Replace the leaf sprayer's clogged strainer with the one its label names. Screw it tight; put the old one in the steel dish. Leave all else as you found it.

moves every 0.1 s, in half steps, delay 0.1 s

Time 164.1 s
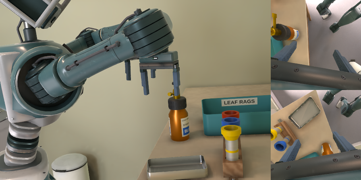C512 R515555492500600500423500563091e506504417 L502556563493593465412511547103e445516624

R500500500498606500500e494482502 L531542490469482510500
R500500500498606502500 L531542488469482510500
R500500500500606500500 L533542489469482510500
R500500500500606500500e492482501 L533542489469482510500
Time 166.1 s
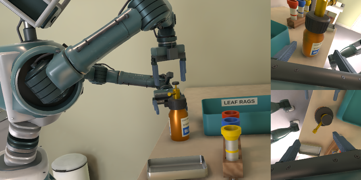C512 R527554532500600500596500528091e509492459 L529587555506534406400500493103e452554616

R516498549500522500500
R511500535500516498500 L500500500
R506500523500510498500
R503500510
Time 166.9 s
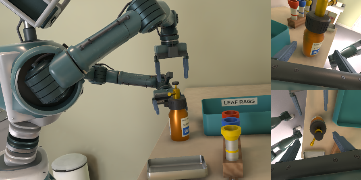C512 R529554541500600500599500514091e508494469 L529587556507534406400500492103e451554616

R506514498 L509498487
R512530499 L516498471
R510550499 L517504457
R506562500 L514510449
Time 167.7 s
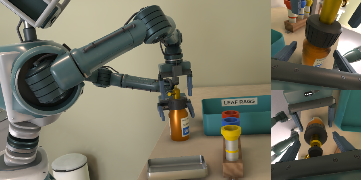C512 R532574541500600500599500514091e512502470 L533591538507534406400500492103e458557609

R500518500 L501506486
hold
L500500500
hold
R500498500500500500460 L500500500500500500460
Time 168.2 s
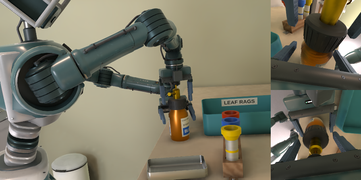C512 R532576541500600500599500514091e512504470 L533592537507534406400500492103e458557608

R500498500500500500460 L500500500500500500460
R500500500500500500460 L500500500500500500460
R500500500500500500460 L500500500500500500460
R500500500500500500460 L500500500500500500460
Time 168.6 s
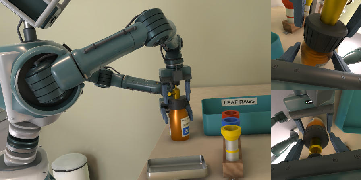C512 R532576541500600500599500514066e512503470 L533592537507534406400500492075e458557608

R500500500500500500460 L500500500500500500460
R500500500500500500490 L500500500500500500490
R500500500500500500490 L500500500500500500490
R500500500500496500490 L500500500500500500490
R500500500500474500500
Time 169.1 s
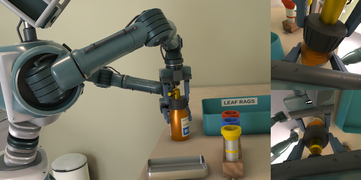C512 R532576541500600500599500514065e512504470 L533592537507534406400500492072e458557608

R500500500502448500500
R498500500500418500500
R498500500500400500500
R498500500502394500500
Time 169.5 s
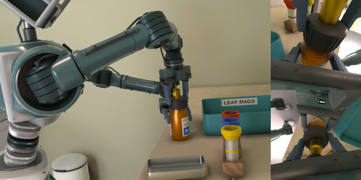C512 R532576541501600500579500562065e513506469 L533592537509534406400500491072e458557609

R498500502502396502500
R498500502502400502500e504510498
R498500502502400502500
R498500502502400500500
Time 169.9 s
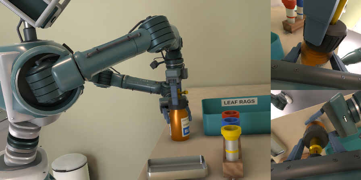C512 R532576541501600500513500599065e514508469 L533592537507534406400500492072e458557608

R498500502502400502500
R498500502502400502500
R498500502502398502500
R498500502502398502500
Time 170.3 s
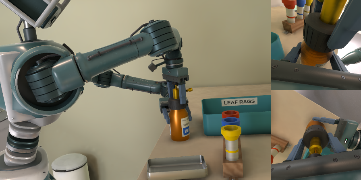C512 R532576541501600500441501581065e515512468 L533592537507534406400500492072e458557608

R498500502500400502500
R498500502500400502500
R498500500502400502500
R498500500502400502500
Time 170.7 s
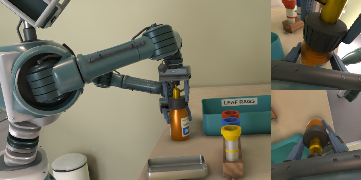C512 R532575541501600500402501519065e516514467 L533592537507534406400500492072e458557608

R498500500500398502500e500502500
R498500500500398502500
R498500500500400502500
R498500500500400502500
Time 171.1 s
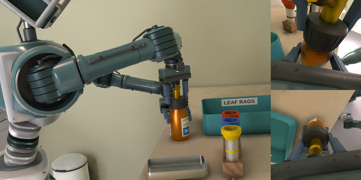C512 R532575541501600500416501445065e516515467 L533592537507534406400500492072e458557608

R498500500500400502500
R498500500500400500500
R498500500500400500500
R500500500500398500500
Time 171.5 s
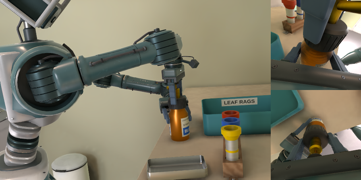C512 R531575541501600500476500403065e516518467 L533592537507534406400500492072e458557608

R500500500500398502500
R500500500500400500500
R498500500500400500500
R500500500500400500500
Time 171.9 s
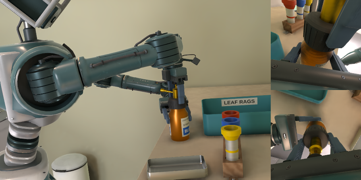C512 R531575541500600500550500413065e517519467 L533592537507534406400500492072e458557608

R500500500500402500500e500498502
R500500500500416500500
R500500500500434500500
R500500500500462500500
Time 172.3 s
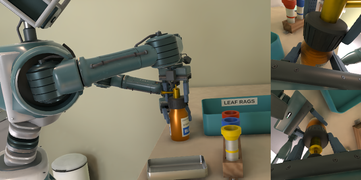C512 R532575541500600500591500459065e517520467 L533592537507534406400500492072e458557608

hold
hold
R498500500500500500519
hold
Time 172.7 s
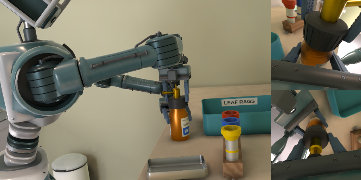C512 R531575541500600500593500464070e517520467 L533592537507534406400500492072e458557608

hold
R502500500
R502498500
R500486500
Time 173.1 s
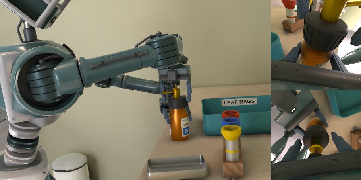C512 R532575541500600500593500464084e517520467 L533592537507534406400500492072e458557608

R500470500
R500450500500504500500
R500438500500510500500
R500442500500522500500
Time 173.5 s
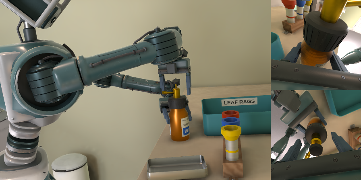C512 R531565541500600500592500461084e516515467 L533592537507534406400500492072e458557608

R502454500500536500500
R500474500500566500500
R500492500500594500500
R500500500500604500500
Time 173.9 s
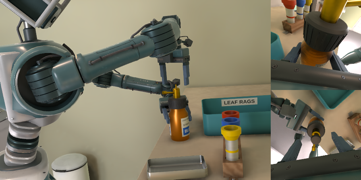C512 R531559541500600500563500423084e515511467 L533592537507534406400500492072e458557608

R502502500500606500500
R500502500500608500500e496484500
R500500500500608500500
R500500500500608502500
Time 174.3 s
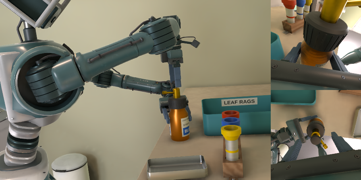C512 R531559541500600500487500401084e514508467 L533592537507534406400500492072e458557608

R500500500500608502500
R500500500500608500500
R500500500500608500500
R500500500500606500500
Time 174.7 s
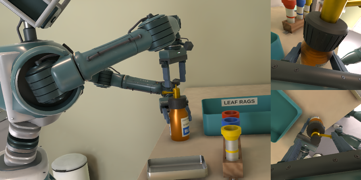C512 R531559541500600500419500442084e514507467 L533592537507534406400500492072e458557608

R500500502500606500500
R500500502500608500500e494482504
R500500500500608500500
R500498500500608500500
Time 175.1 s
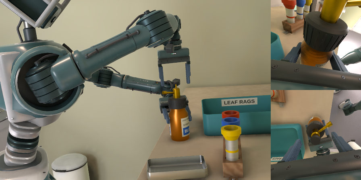C512 R531559541500600500404500530084e512503468 L533592537507534406400500492072e458557608

R500500500500606500500
R502500500500608500500
R500500500500608502500
R500500500500608502500e490480505
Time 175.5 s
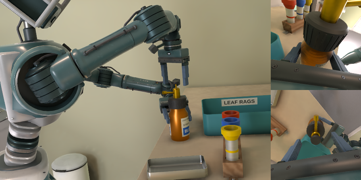C512 R532559541500600501447499585084e511501468 L533592537507534406400500492072e458557608

R500502500498602500500
R500510500498576500500
R500522500500548500500
R500540500500528500500
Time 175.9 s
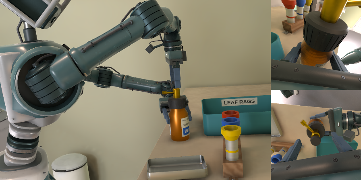C512 R532561541500600500504500600084e510498469 L533592537507534406400500492072e458557608

R500556498500516500500
R498556500
R500546500
R500532500
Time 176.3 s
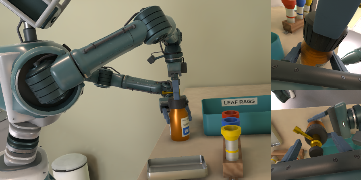C512 R532572541500600500511500599084e512503470 L533592537507534406400500492072e458557608

R500520500
R500508500
hold
hold
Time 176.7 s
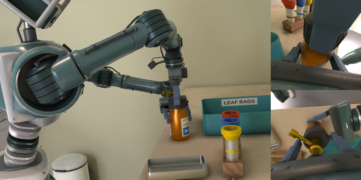C512 R532575541500600500511500599084e512504470 L533592537507534406400500492072e458557608

R500500500500500500460
R500500500500500500460
R500500500500500500460
R500500500500500500460
R500500500500500500460
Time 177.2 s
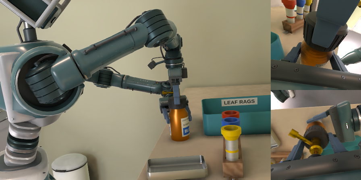C512 R532575541500600500511500599065e512504470 L533592537507534406400500492072e458557608

R500500500500500500490
R500500500500496500490
R500500500500474500490
R500500500500446500500
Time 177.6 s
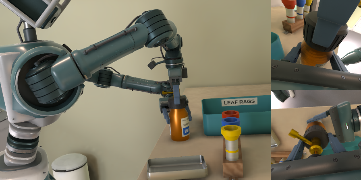C512 R532575541500600500497500600065e512504470 L533592537507534406400500492072e458557608

R500500500500420500500
R500498500500404500500
R500498500500398500500
R500498498500396500500
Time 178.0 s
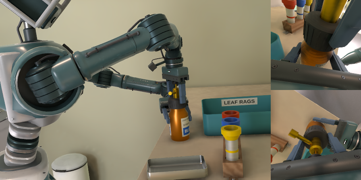C512 R532575541500600500440500580065e514508469 L533592537507534406400500492072e458557609

R500498498502394500500e504508494
R500498500502394500500
R500500500500396500500
R500500500500396500500
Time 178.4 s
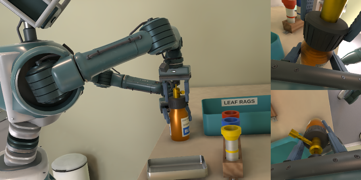C512 R532575541500600500401500513065e514510468 L533592537507534406400500492072e458557608

R500498500502394500500
R500498500502394500500
R500498500500396500500
R500498500500396500500e502506498
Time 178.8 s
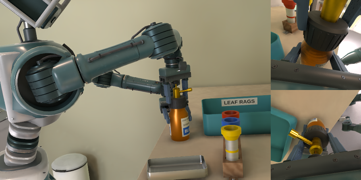C512 R532575541501600500421500438065e515513467 L533592537507534406400500492072e458557609

R500498500502394502500
R500498500502394502500
R500500502500396500500
R500500502500396500500
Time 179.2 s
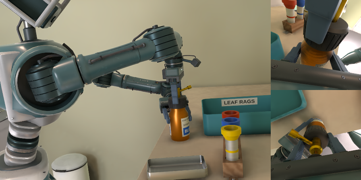C512 R532575541501600500489500401065e516515467 L533592537507534406400500492072e458557608

R500498502500394502500
R500498500500394502500e500504498
R500500500502396500500
R498500500500398500500
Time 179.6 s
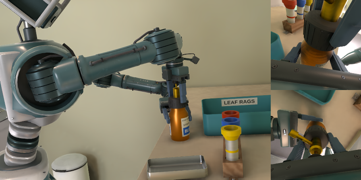C512 R532575541501600500563500422065e516517467 L533592537507534406400500492072e458557608

R500500502500412502500
R500498502500432502500
R498494500500462500500
R498492500
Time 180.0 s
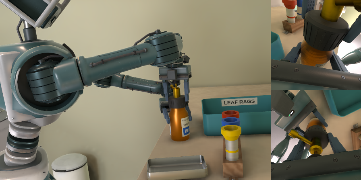C512 R532575541500600500593500462065e516518467 L533592537507534406400500492072e458557608

R500488500 L500500500
hold
R500490500
hold
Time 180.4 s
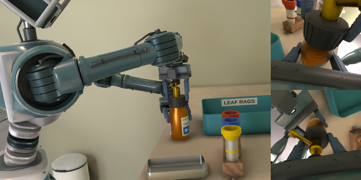C512 R532574541501600500593499463065e516518467 L533591537507534406400500492072e458557608

hold
hold
R498492500500500502520
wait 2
R500504500
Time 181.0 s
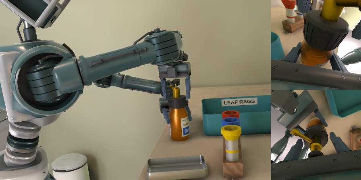C512 R532572541500600500593500463085e516517467 L533592537507534406400500492072e458557608

hold
hold
R500494498
R500480500
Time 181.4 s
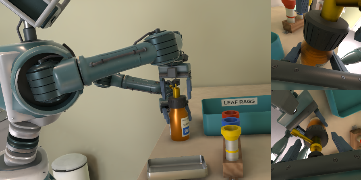C512 R532572541500600500593500463085e516517467 L533592537507534406400500493072e458557608

R500460500500502500500
R500442500500506500500
R500438500500516500500
R500448500500526500500
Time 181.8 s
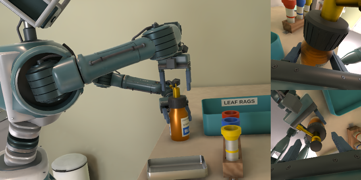C512 R532561541500600500590500457085e515512468 L533592537507534406400500493072e458557608

R500464500500548500500
R500486500500576500500e494478500
R500500500500594500500
R500502500500600500500
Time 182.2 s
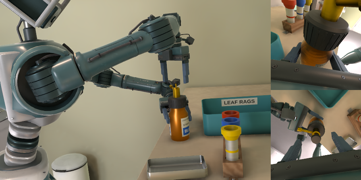C512 R532557541500600500557500418085e514507468 L533592537507534406400500493072e458557608

R500502500500602500500
R500502500500602500500
R500500500500600500500
R500500498500600500500
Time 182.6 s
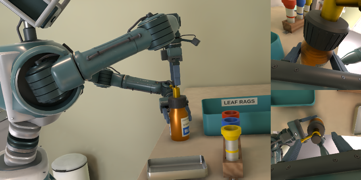C512 R532557541500600500484500401085e513506468 L533592537507534406400500493072e458557608

R500502498500600500500
R500502500500600500500e494484502
R500500500500602500500
R500500500500602500500
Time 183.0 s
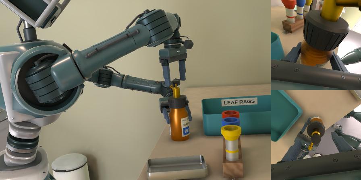C512 R532557541500600500420500441085e512503468 L533592537507534406400500493072e458557608

R500502500500600502500
R500500500500600500500
R500500500500602500500e492482501
R500502498500602500500
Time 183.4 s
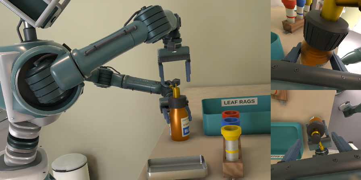C512 R532558541500600500403500523085e511500468 L533592537507534406400500492072e458557608

R500500498500600500500
R500500500500600500500
R500502500500600500500
R500502500500600500500e490480505
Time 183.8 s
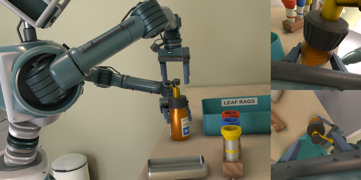C512 R532558541500600500438500578085e510497469 L533592537507534406400500493072e458557608

R500502500500600500500
R500500500500600500500
R500500500500602500500
R500500500500602500500
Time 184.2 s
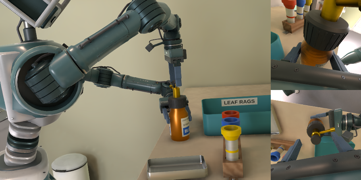C512 R532558541500600500510500600085e507493470 L533592537507534406400500492072e458557608

R500502500500600502500
R500500500500600502500
R500506500498586500500e485482511
R500514498498560500500
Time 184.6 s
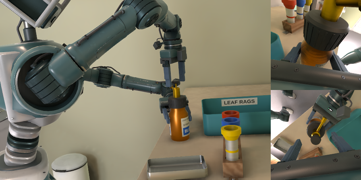C512 R532559541500600500573500568085e505489472 L533592537507534406400500492072e458557608

R500530500500536500500
R500550500500520500500
R500558500500510500500
R500552500
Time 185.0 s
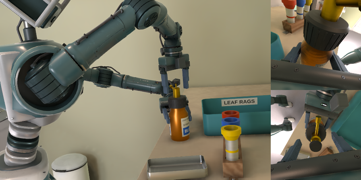C512 R532568541500600500585500553085e506492473 L533592537507534406400500492072e458557608

R500540500
R500526498
R498512500
R500504500
